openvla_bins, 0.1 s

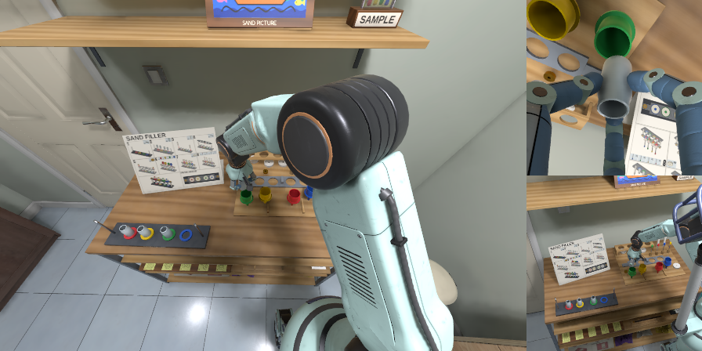R -86 25 718, -1 47 88, -100 -5 2, 24, tips 0 -19 146, 19 11 146, -17 10 146. Base. Head 0 50. Camera 768, 0 -64 -76

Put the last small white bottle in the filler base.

108 136 120 128 129 130 17 128 128 128 128 128 128 128 128 128 128 128 128 128 128
